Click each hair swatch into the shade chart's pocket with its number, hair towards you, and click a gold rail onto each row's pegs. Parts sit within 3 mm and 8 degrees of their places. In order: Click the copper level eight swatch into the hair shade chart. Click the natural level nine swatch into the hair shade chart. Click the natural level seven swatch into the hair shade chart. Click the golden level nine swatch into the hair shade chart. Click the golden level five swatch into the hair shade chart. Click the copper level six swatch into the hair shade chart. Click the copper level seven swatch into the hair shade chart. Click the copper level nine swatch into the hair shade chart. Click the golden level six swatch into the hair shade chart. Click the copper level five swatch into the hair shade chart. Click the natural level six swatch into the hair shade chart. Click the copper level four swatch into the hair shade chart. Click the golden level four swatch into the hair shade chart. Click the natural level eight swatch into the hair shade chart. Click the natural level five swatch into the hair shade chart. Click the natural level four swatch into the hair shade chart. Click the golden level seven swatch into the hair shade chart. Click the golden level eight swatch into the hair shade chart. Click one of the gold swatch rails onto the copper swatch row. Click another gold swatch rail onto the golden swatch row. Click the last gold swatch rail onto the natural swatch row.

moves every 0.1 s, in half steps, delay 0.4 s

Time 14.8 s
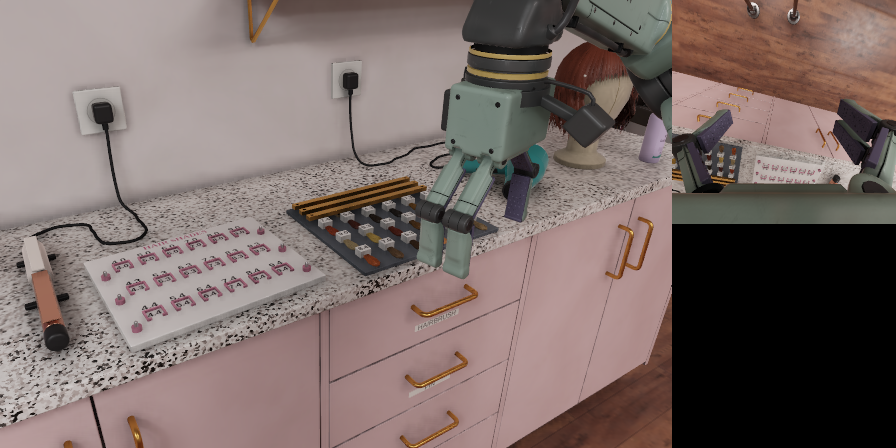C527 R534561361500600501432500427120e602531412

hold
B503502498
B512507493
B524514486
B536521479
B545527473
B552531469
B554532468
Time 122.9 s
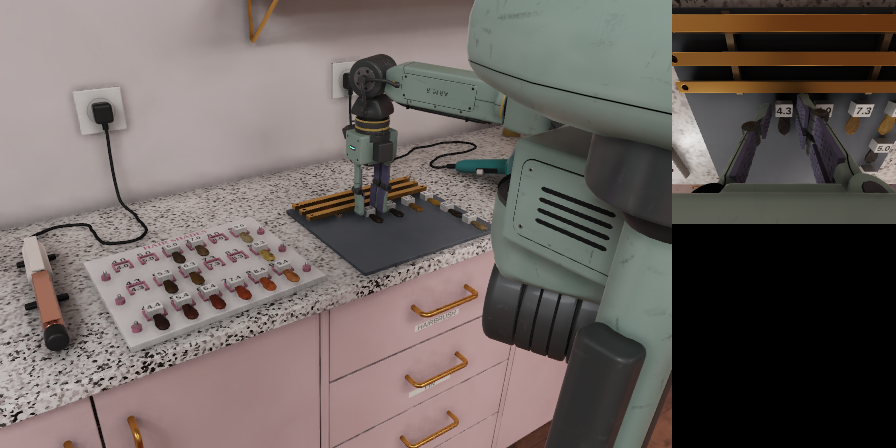C527 R518611494500600501585500552032e589556438

hold
hold
hold
hold
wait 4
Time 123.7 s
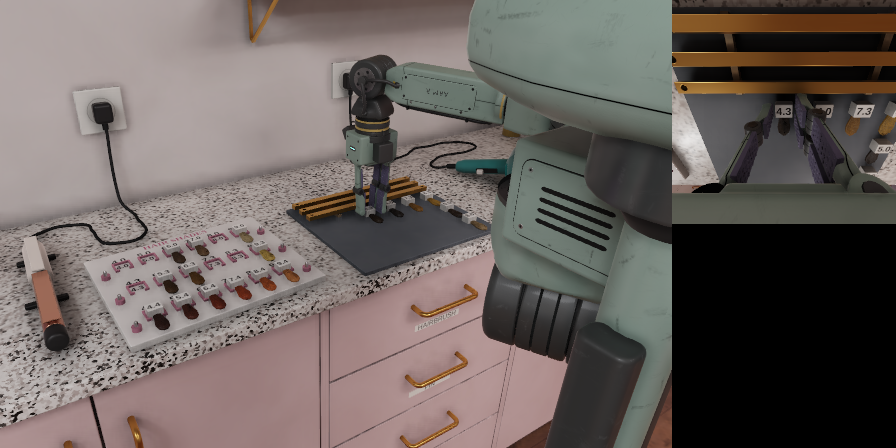C527 R518611494500600501585500552024e589556438

hold
R500484500
R497468497
R481456486
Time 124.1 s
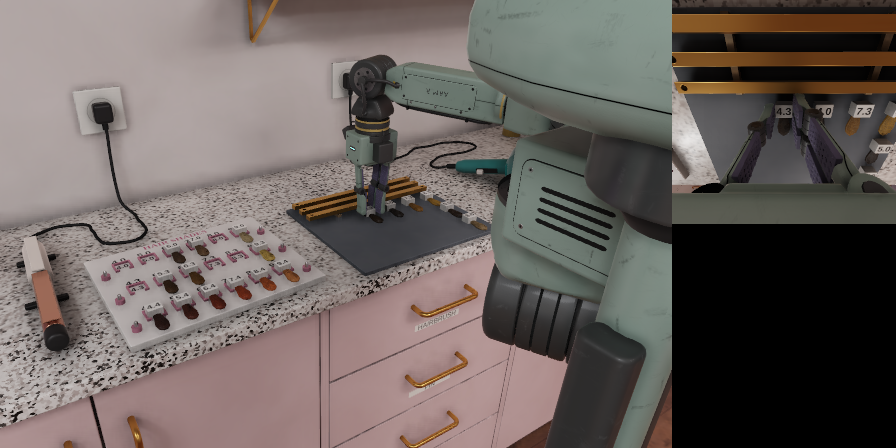C527 R518611494500600501585500552021e589556438

R461458471
R438468454
R424482444
R415494438498498500500
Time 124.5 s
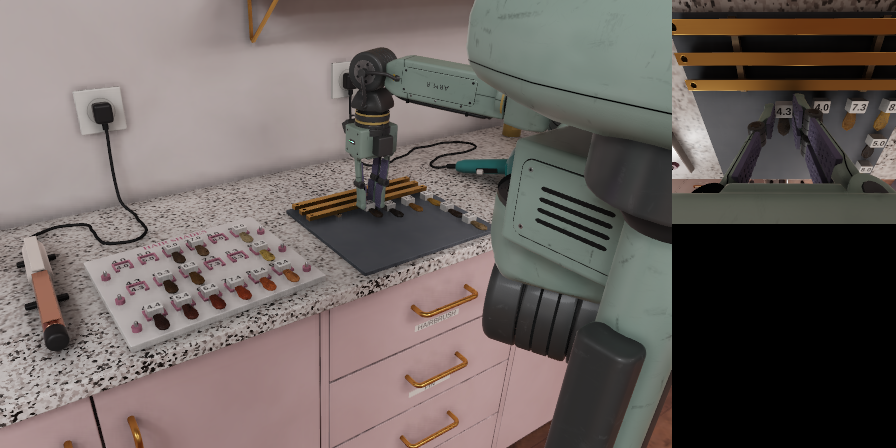C527 R517607493500600501585500552021e589555438

R414498436
R416500436500498500500
R414500434
R416500436500498502500e444500512
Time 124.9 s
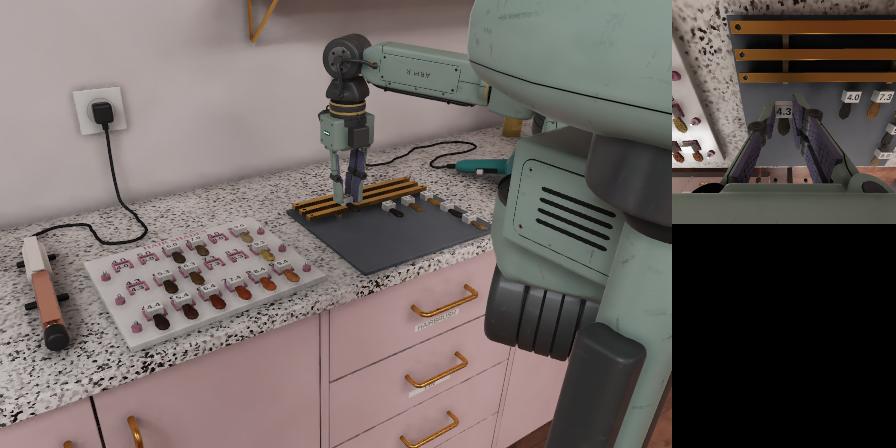C527 R506602485500600501585499552021e583550439

R416500436e438504513
R415500438
R416500436500498500500
R416500436
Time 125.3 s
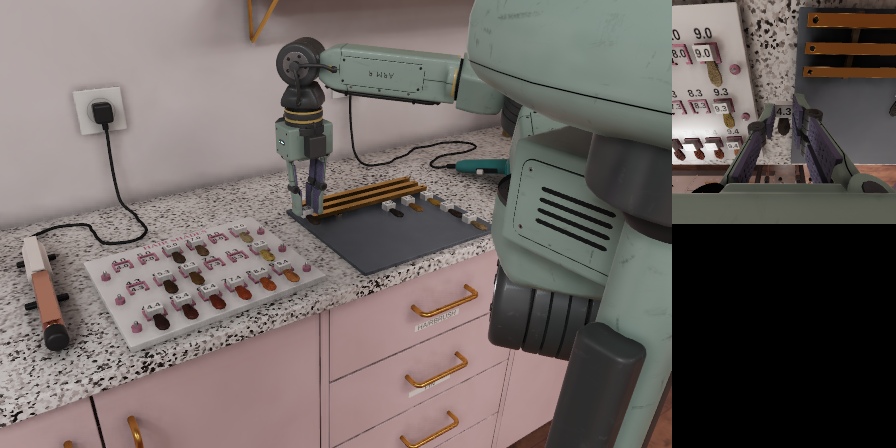C527 R488601471501600501585499553021e573548441

R415500438500498500500
R413500438
R414500436
R416500436500498502500
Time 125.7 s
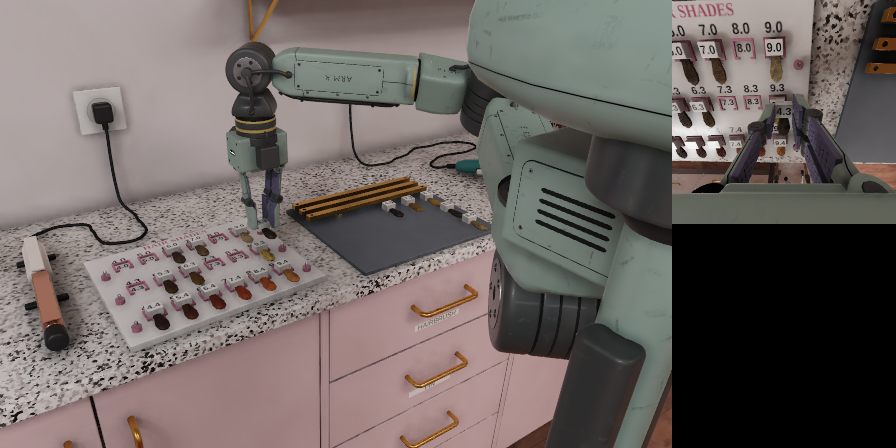C527 R468601456500600501584499555021e559548443

R416500436
R414502436
R416504436500498500500
R428508445
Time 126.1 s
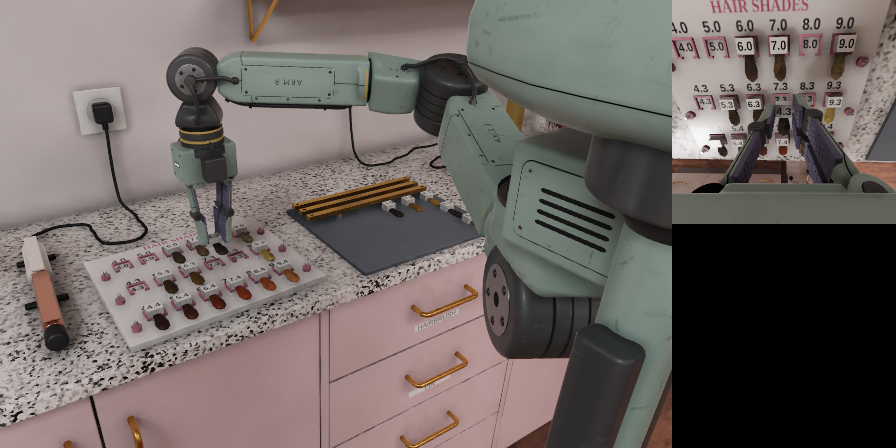C527 R450601443501600501583499555021e541547443

R442514457
R465518474502498502500
R484520488
R497514497
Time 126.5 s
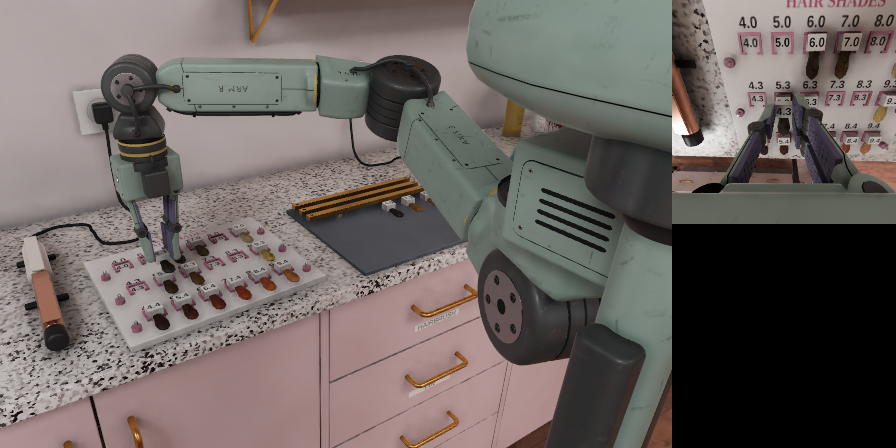C527 R432602430501600500582499557021e523547438

R500506500
hold
hold
R502512500498500500500
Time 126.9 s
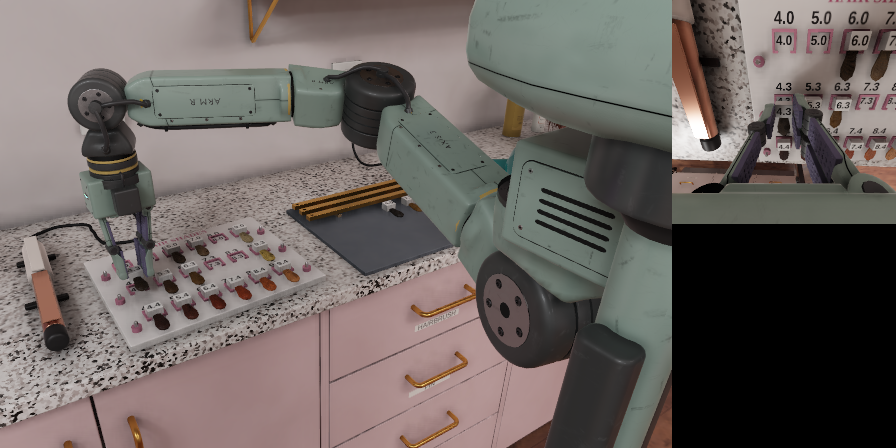C527 R425606425500600501582499557021e515549436

R502522500
R502524500498498500500
R500520500
R500520500
R500524500
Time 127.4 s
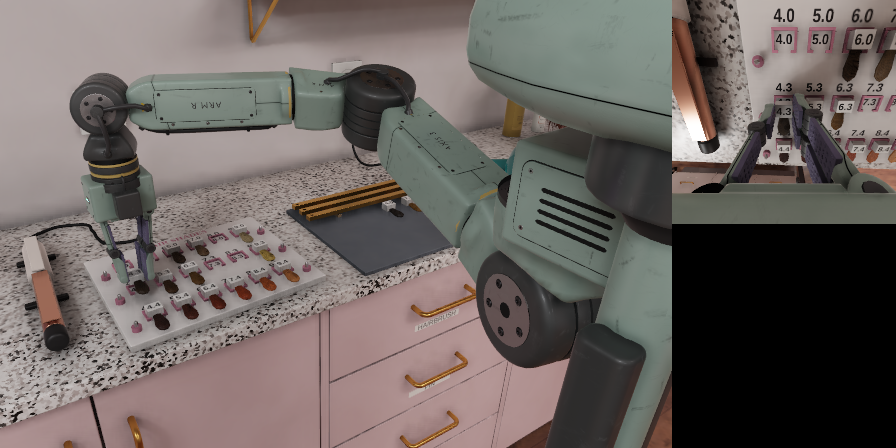C527 R426608425500600500582500557021e515549436

R500526500
hold
R500514500
R500504500498500498508
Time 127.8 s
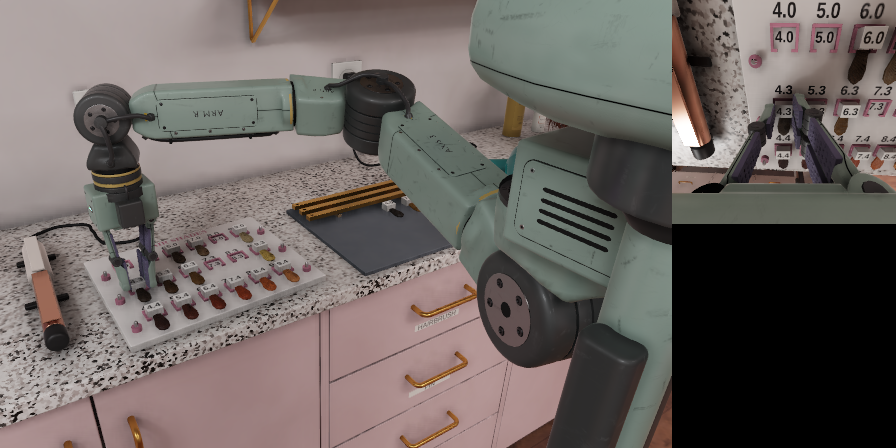C527 R426610425500600500581500558021e515551436

R500502500
R500500500500500500500
R500498500
R500496500500500500510
R500494500500500500506
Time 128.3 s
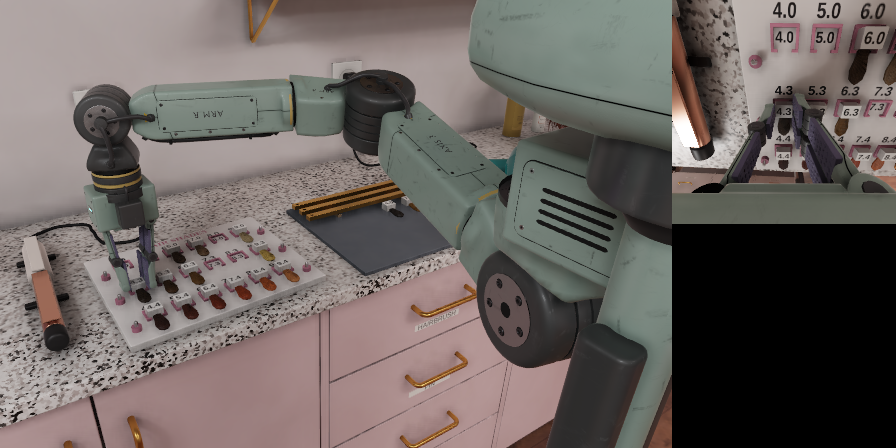C527 R426610425500600500581500558022e515551436

hold
hold
hold
hold
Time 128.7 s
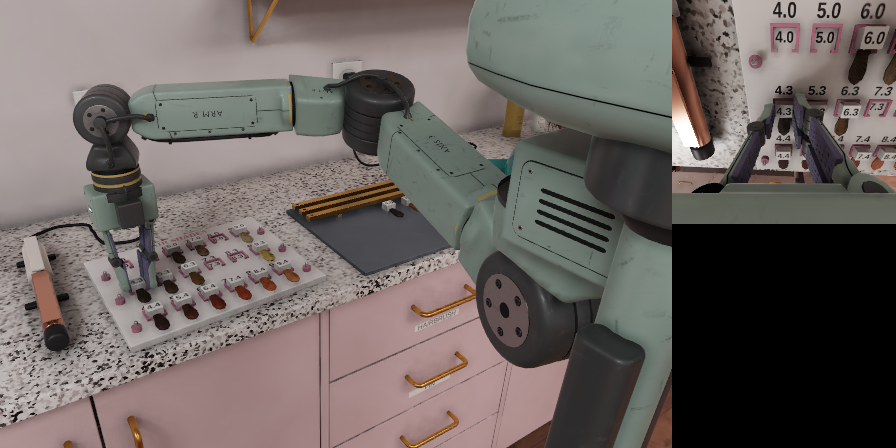C527 R426610425500600500581500558025e515551436

R502484500
R505468503500500500504
R528464512
R554474524
R580484536500502500500
R591490540
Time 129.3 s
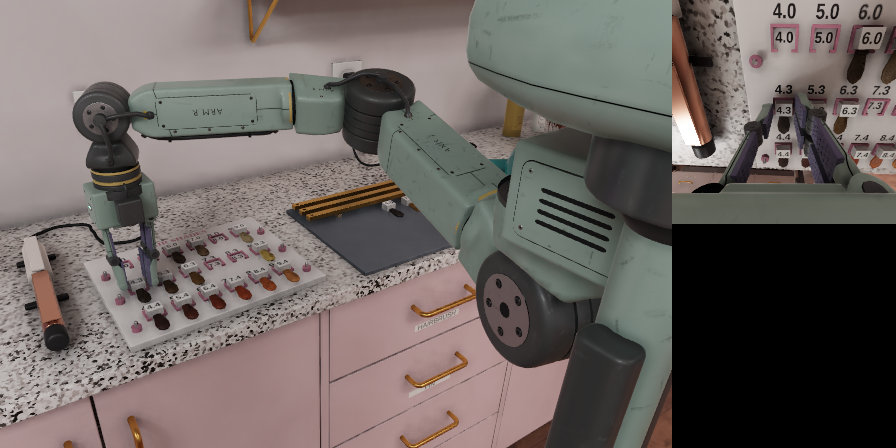C527 R426609425500600500581500558028e515550436

R601496545e601500524
R599500544e598506519
R599502544498502498500
R599500544
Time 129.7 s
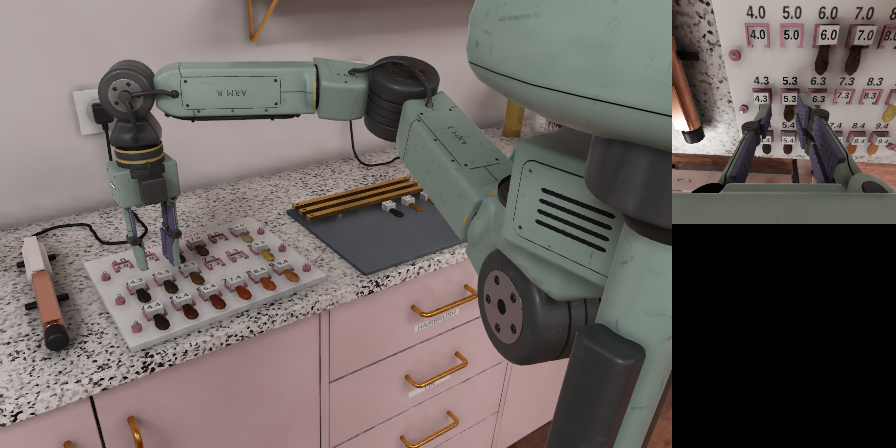C527 R436603430500600500582500558032e525547439

R599500544
R601500545
R599500544500502500500
R599500544
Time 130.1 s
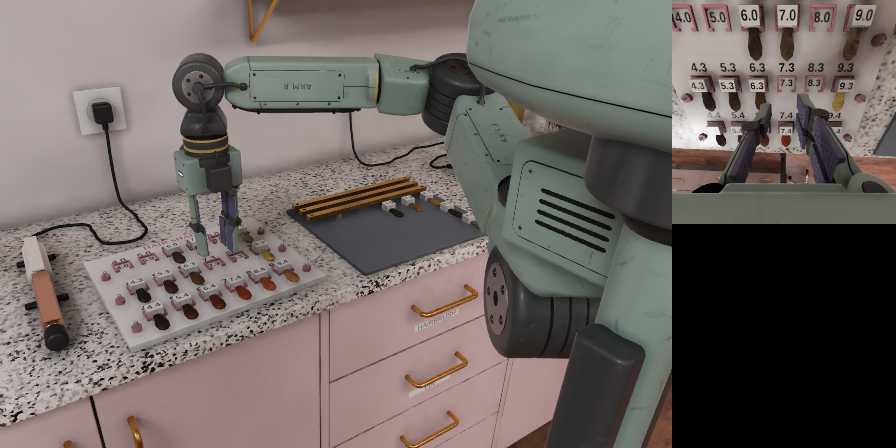C527 R457602439499600500582500557032e547547443

R601500545
R599500544
R599502544
R599502544498502498500
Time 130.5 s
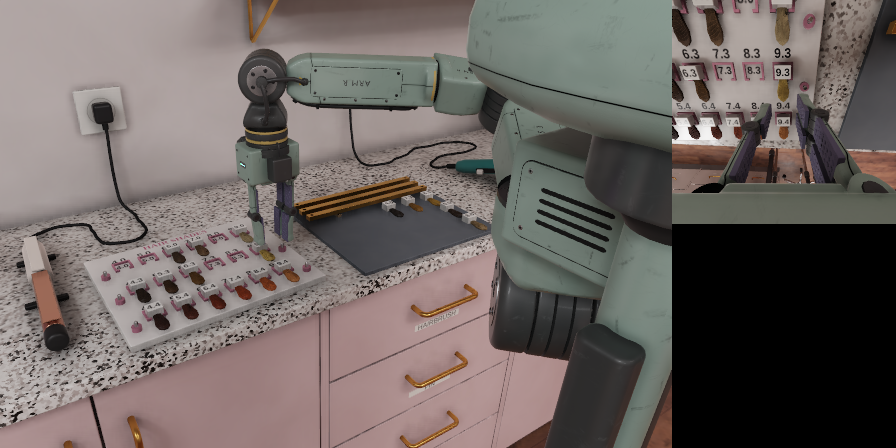C527 R477602448499600500583500556032e568547442

R599500544
R601500545500502500500e571518466
R601500545
R601500545
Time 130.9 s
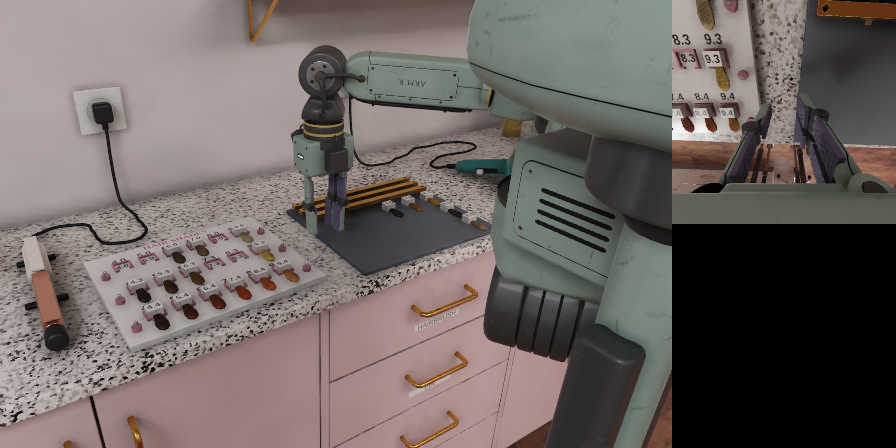C527 R496602456499600500583500556032e587549437

R599500544500502498500
R599500544
R601502545
R599502544
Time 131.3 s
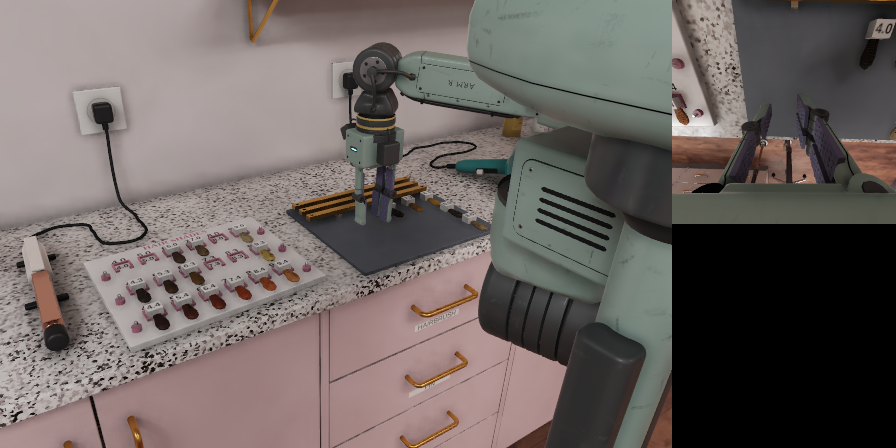C527 R520602466499600500584501555032e602552430

R597502544500502498500
R597504542
R584510537
R567518529500502500500
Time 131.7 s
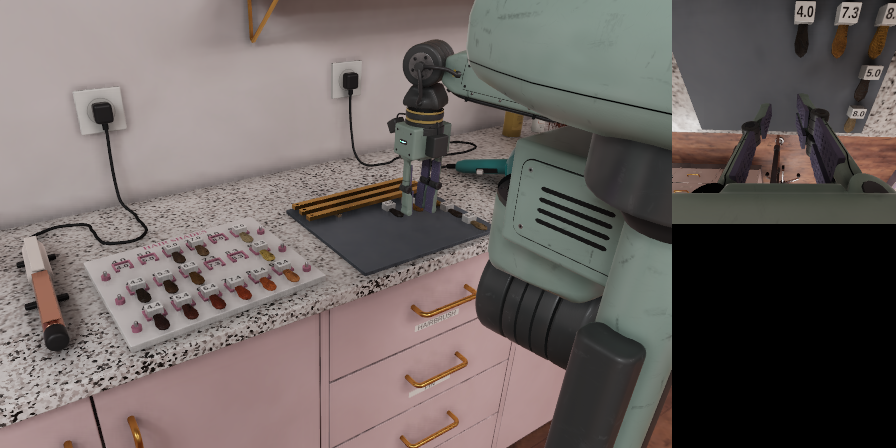C527 R538602475499600500584501554032e612555422

R539524519
R519524508
R505516503
hold
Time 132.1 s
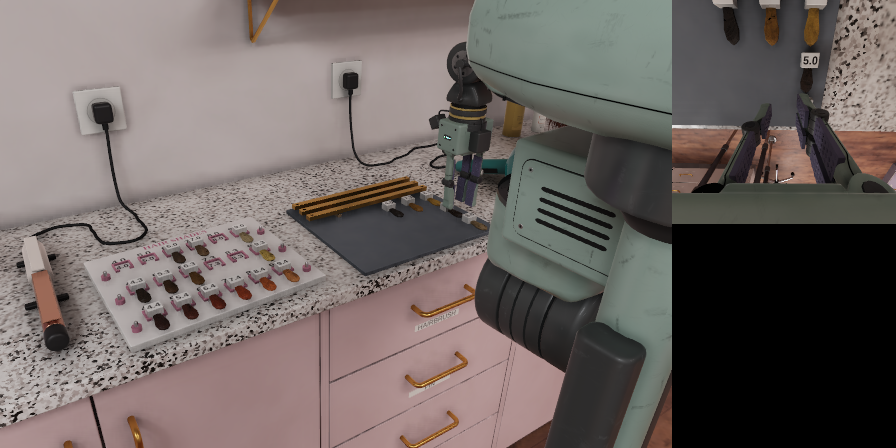C527 R561603484500600499585500553032e618556416

hold
hold
R500510500
R500520498502500498500
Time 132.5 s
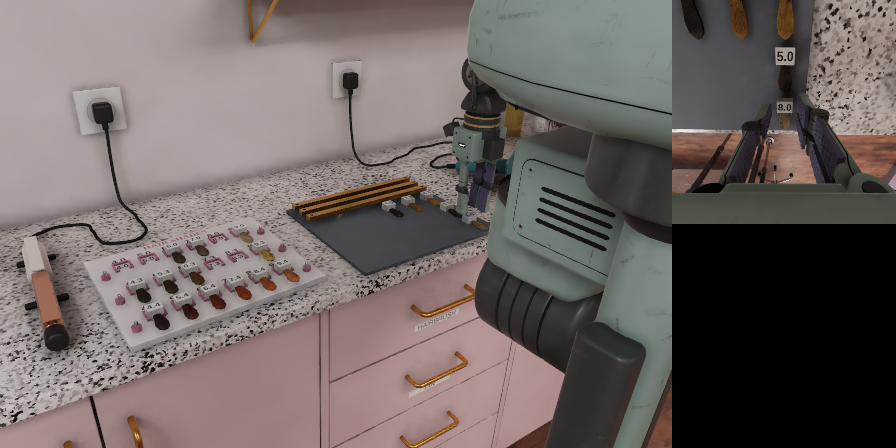C527 R566608487500600499585501553032e620559415

R502520498
R502512500
R500506500
hold
hold
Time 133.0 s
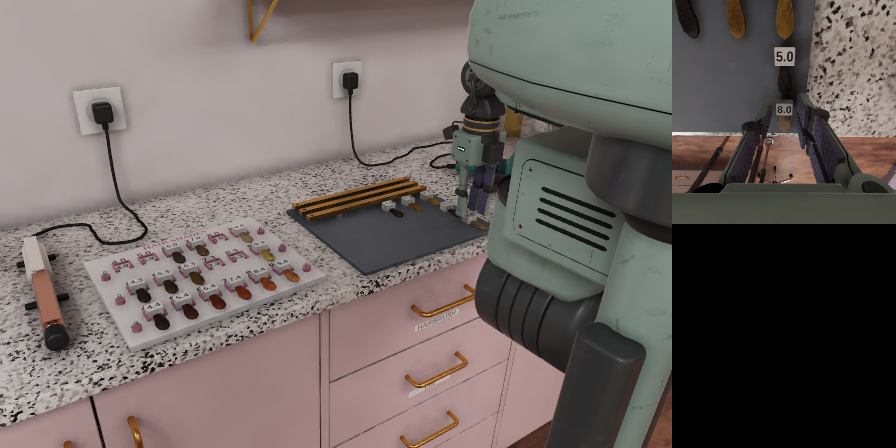C527 R566610487500600500585500553032e620560415

R500500500500500500480
hold
hold
hold
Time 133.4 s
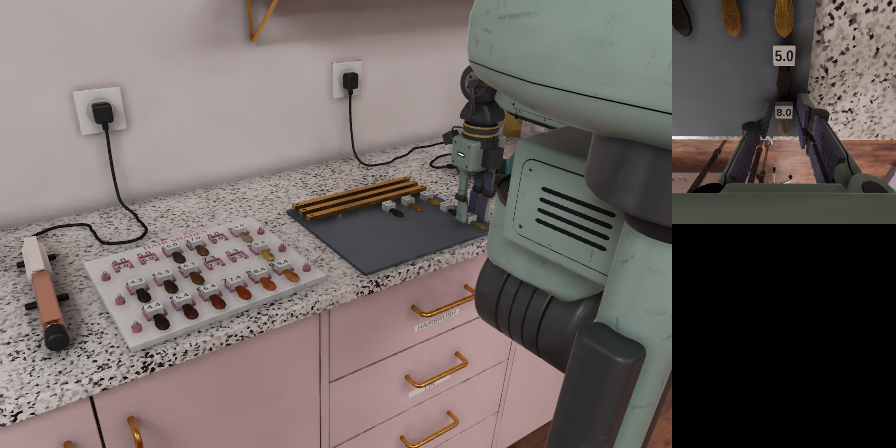C527 R566612487501600500585499553032e620561415

hold
hold
hold
hold
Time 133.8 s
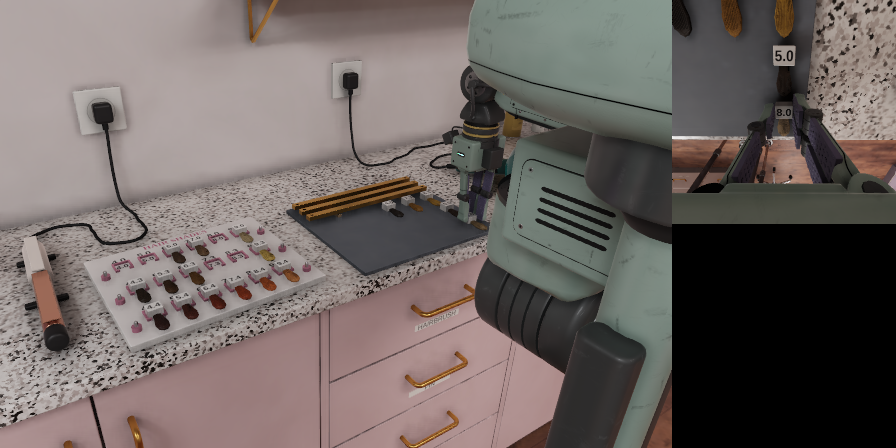C527 R566612487501600500585499553022e620561415

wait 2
R500482500
R496466499
R476454497
R451458491
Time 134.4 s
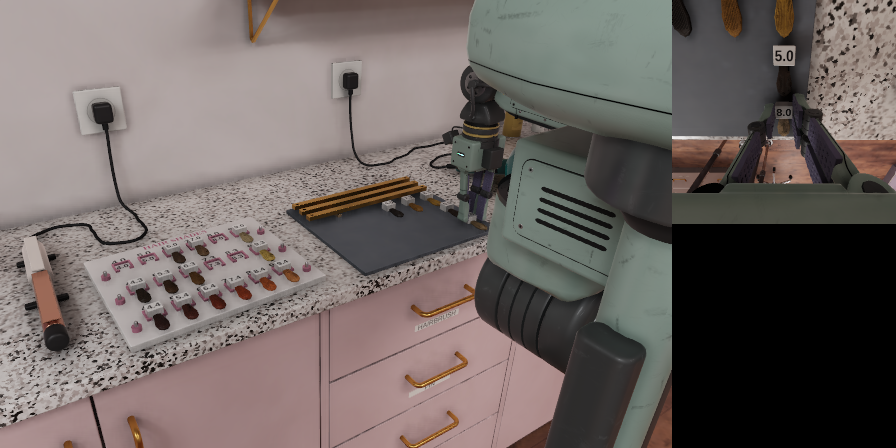C527 R566612487501600500585499553021e620561415

R421468487
R401482483e461492537
R392494480500498500500
R390500480
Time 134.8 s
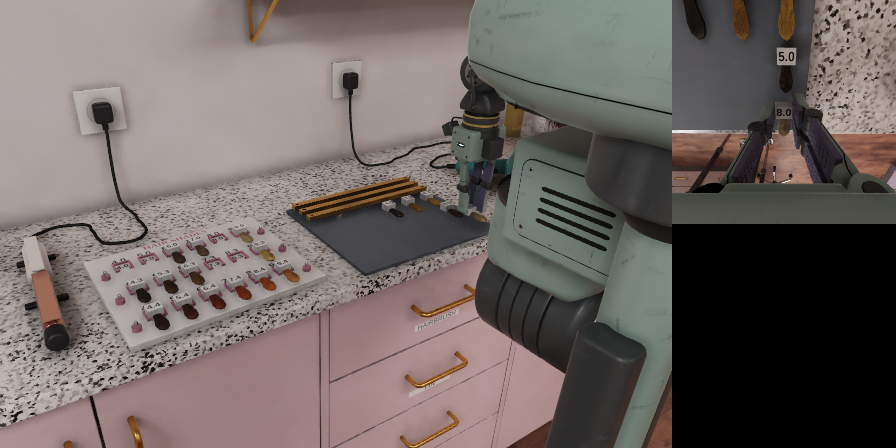C527 R565606486500600501585499553021e619558415

R390500480500498502500
R392500480500498502500
R390500480
R392500478
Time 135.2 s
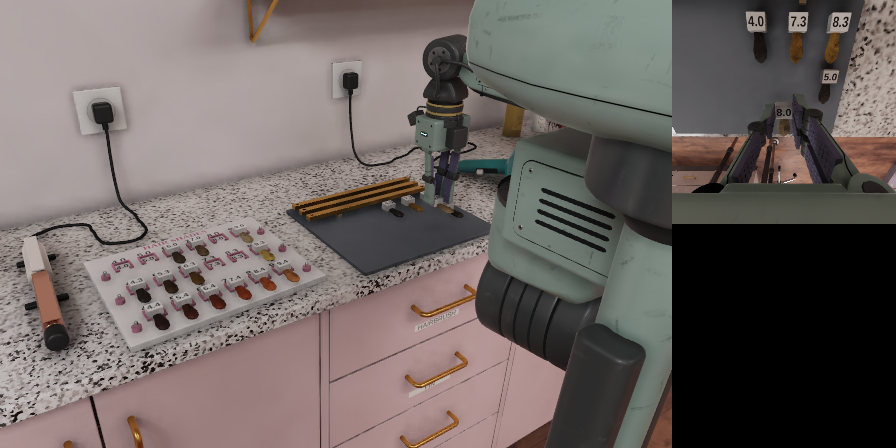C527 R549601484501600501585499553021e611555423

R390500478500498500500
R392500480
R389500482
R390500480
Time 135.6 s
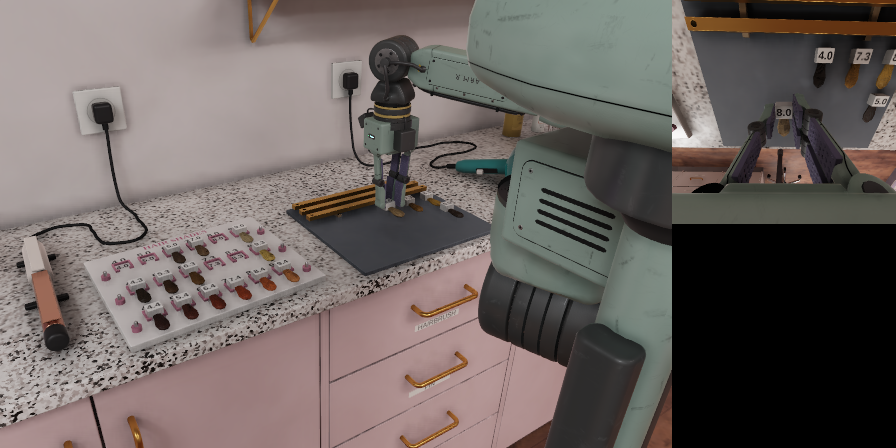C527 R523601479501600500584499554021e598553432

R392500480502498502500
R390500480
R390500480
R390500480500498500500
